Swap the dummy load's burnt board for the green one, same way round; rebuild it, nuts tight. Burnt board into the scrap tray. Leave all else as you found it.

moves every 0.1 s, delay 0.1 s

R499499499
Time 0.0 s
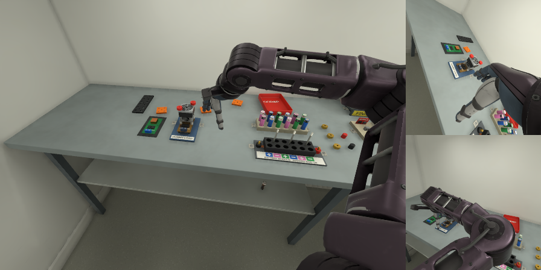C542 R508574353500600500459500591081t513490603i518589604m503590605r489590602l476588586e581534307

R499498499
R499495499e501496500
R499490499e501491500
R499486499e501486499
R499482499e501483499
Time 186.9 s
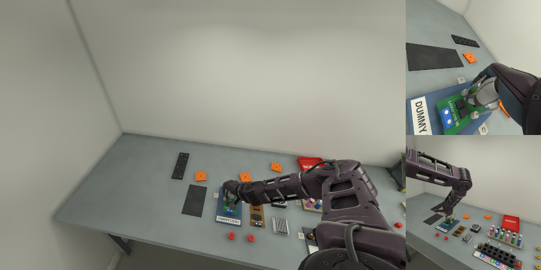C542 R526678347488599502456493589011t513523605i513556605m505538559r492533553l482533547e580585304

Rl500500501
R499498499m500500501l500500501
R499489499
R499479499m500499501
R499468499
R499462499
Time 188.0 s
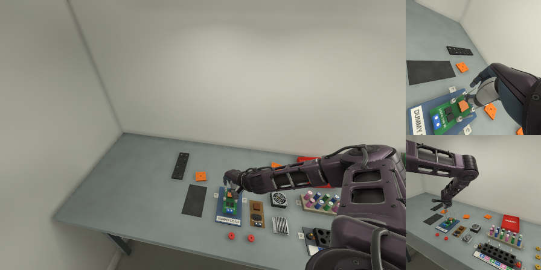C542 R526659347488599502456493589010t513523605i513556605m505536562r492534555l482532550e587572303

hold
Rt499499500i499501501
Rt499492501i500510502m499501510
Rt499480501i501520501m499508526
Rt500471499i504527499m498532540
Rt501473497i504524497m500550533
Ri503515497m501540518
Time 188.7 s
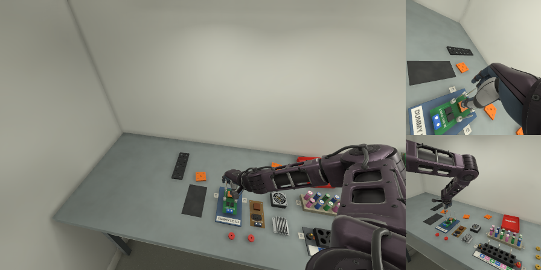C542 R526659347488599502456493589039t512507606i514574607m504543588r492534555l482532550e587572303

Rt500492498i504507498m502526503
Rm501511499
hold
hold
R509499495500503499500t500507501i500495501m500495500
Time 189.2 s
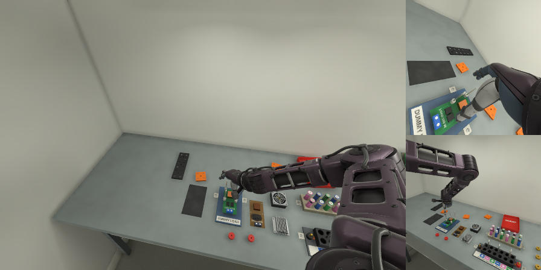C542 R526659347488599502456493589081t512489603i519589604m505589605r492534555l482532550e587572303

R519499489500507497500i500495501
R530500483501512496500i500495501
R538501479501515495500t500504501i500501500m500499500e517493483
R542506477500515494500t500507501i500500499m500497500r500500498l500501499
R543512477499516494500t500501500i501504499m500499500r499500500l500500501
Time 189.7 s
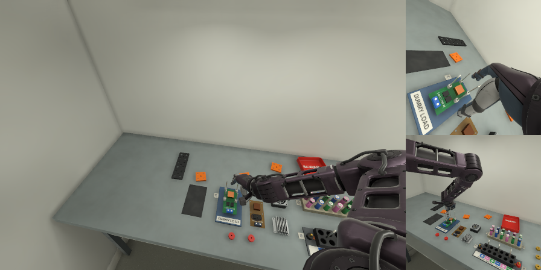C542 R539659341494600504470494595073t513497604i519581607m505584605r492534555l482532550e593570297

R543517477499516493500t500504500m500497500r500500499l501500500
R541519478499516494500t500496499i500500499m500501500r500500501l500500501
R540520479499515494500t500496500i500501499m500501500r500500501
R541521478498515494500i500501499m500501500
R539520479498515494500t500498500i500503499
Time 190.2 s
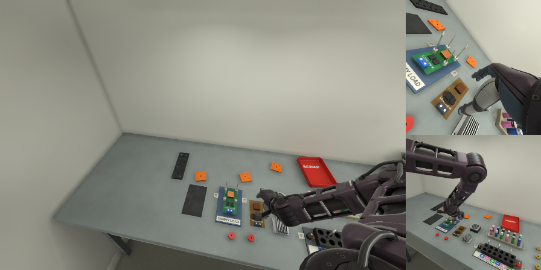C542 R562667329506600502498498600071t512498605i519580607m505583605r492534555l482533550e598570291

R536519481498514495500i500502499
R525518487498510496500i500503499
R514517492499506497500i500502499
R505511496
R501505499i501504499
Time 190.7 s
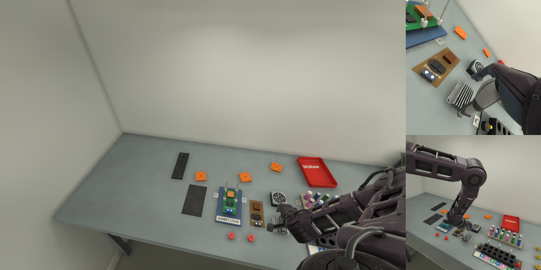C542 R578678321513599498519500598073t512496605i519579607m505583605r492534555l482533550e597574291

R499502500499500500500
hold
R499500500500500500500
hold
Ri500503499
hold
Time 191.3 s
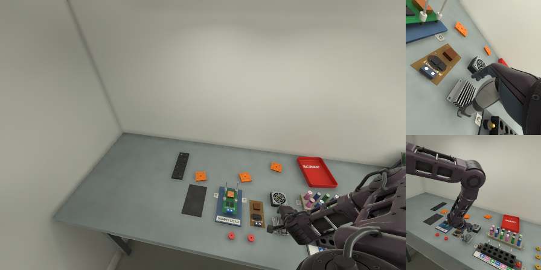C542 R579679320514599497520500598073t512496605i520581607m505583605r492534555l482533550e597575291

hold
R499508499i500502499
R499515499i500503499e491511507
R499512500i500502499
R499505501
Ri500504498
